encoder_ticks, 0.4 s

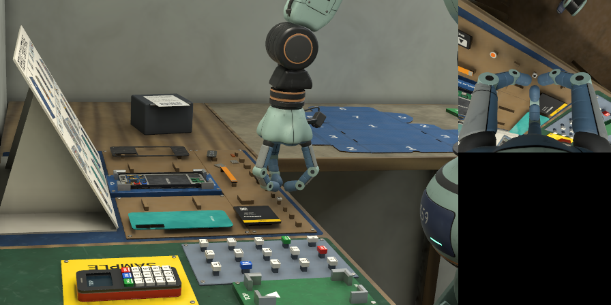R joints -4 20 128 -2 24 -91, 360 30 27, 0 0 -100, -13 99 0, 13, tips 0 -14 132, 13 7 133, -12 7 132. Torso joints 274. Base. Camera 622 1274 435, -13 -96 -26, -99 12 6
1997,2278,3501,2029,2322,1008,13,0,-14,132,13,7,133,-12,7,132,274,0,0,2048

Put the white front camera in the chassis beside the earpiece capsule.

1995,2300,3499,2021,2304,1028,13,0,-14,133,13,7,133,-13,7,133,274,0,0,2048
